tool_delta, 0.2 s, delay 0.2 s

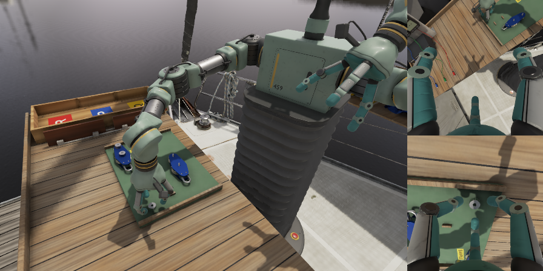R -134 562 450, 0 100 0, -99 0 -12, 52, tips 0 -34 147, 29 17 147, -29 17 147. L 280 209 439, -56 81 -19, -40 -7 91, 142, tips 0 82 147, 71 -41 147, -71 -41 147. Base. Camera 1465, 3 57 82, 100 -5 0

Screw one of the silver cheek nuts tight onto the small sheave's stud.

R499500512500500500484t500509500i493496500m507495500 L500500500 B500500500
